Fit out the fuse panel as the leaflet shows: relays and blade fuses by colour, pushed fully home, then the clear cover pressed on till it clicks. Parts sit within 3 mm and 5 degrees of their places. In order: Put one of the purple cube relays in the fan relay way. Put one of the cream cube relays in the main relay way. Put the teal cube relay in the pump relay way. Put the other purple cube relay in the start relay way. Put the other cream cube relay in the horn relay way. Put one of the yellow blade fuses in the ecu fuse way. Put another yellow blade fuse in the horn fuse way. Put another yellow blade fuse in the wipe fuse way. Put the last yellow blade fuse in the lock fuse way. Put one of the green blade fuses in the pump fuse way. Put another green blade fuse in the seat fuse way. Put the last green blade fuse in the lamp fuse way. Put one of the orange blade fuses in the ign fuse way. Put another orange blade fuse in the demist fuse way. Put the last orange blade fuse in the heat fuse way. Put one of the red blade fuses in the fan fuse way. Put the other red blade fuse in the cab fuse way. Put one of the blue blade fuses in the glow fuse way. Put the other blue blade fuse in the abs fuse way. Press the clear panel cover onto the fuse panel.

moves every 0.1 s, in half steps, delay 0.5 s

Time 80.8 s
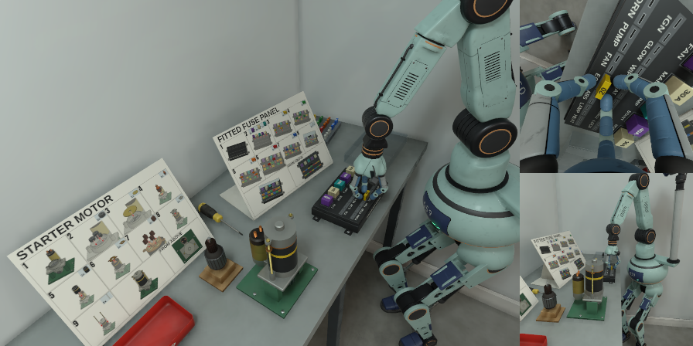C538 R563684448496600497421499561025t500477646i517510647m483509647e611547449

R497464519
R497468540
R494482573497498500500
R493496601497496500500
R490500617499496501500
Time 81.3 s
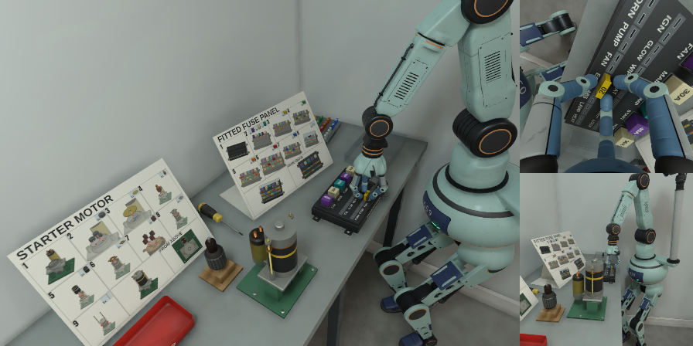C538 R563682448496600497421499561024t500478647i517510647m483509647e615546449

R490500622499496501500
R491502625500496500500
R491502625500496500500
R490502622500496500500
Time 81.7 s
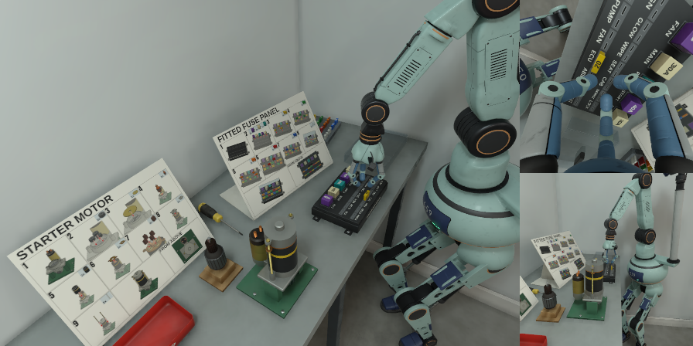C538 R562676460495600495420499560024t500478647i517510647m483510647e616546451

R492502624499496501500
R491502625
R489502627500498500500
R489502624500496500500
